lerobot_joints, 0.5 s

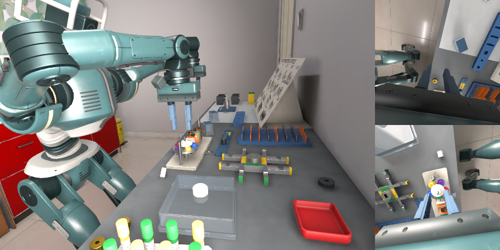R joints 110 26 -97 98 -72 90 -20, 439 -72 115, 0 0 -100, -100 -1 0, 32. L joints 124 68 -104 116 -71 101 -42, 373 303 147, -1 1 -100, 100 0 -1, 30. Torso joints 249. Base. Camera 643 -619 290, -31 91 -29, 95 30 -8
{"right_j1.pos": 109.6, "right_j2.pos": 26.3, "right_j3.pos": -96.7, "right_j4.pos": 97.8, "right_j5.pos": -72.2, "right_j6.pos": 89.9, "right_j7.pos": -20.2, "right_grip.pos": 29, "left_j1.pos": 123.6, "left_j2.pos": 67.9, "left_j3.pos": -103.6, "left_j4.pos": 116.1, "left_j5.pos": -70.9, "left_j6.pos": 100.9, "left_j7.pos": -41.6, "left_grip.pos": 27, "t1.pos": 249.3, "forward.pos": 0.0, "left.pos": 0.0, "turn_left.pos": 0.0}

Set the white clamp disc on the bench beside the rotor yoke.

{"right_j1.pos": 108.0, "right_j2.pos": 24.7, "right_j3.pos": -97.4, "right_j4.pos": 97.6, "right_j5.pos": -73.9, "right_j6.pos": 88.0, "right_j7.pos": -18.7, "right_grip.pos": 29, "left_j1.pos": 123.5, "left_j2.pos": 67.9, "left_j3.pos": -103.6, "left_j4.pos": 116.2, "left_j5.pos": -71.0, "left_j6.pos": 100.8, "left_j7.pos": -41.6, "left_grip.pos": 27, "t1.pos": 249.9, "forward.pos": -0.2, "left.pos": 0.0, "turn_left.pos": 0.0}
